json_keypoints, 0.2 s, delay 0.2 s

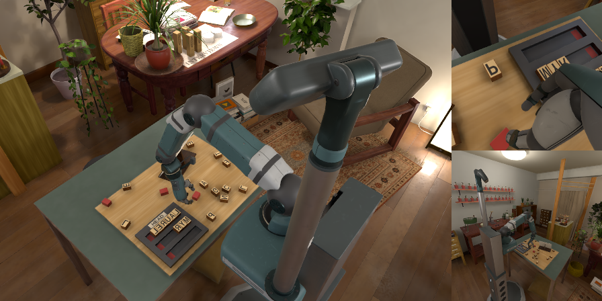R 481 -22 76, -6 -56 -82, -51 73 -46, 20, tips 15 22 124, 15 72 126, 6 43 74. Base. Camera -179 559 1247, 45 -53 -72, -75 -66 3
{"arm": {"points": [488.0, 45.6, 174.9, 491.1, -36.5, 85.1, 470.5, -7.4, 66.7], "thumb": [15.1, 22.4, 124.0], "index": [15.1, 71.5, 125.8], "middle": [6.3, 43.5, 73.7]}, "base": [0.0, 0.0, 0.000]}

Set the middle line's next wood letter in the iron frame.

{"arm": {"points": [554.6, -47.6, 170.1, 513.9, -128.2, 88.6, 522.4, -97.4, 63.9], "thumb": [15.1, 22.6, 124.1], "index": [14.9, 71.7, 125.8], "middle": [6.3, 43.6, 74.0]}, "base": [-0.1, 0.0, 0.000]}
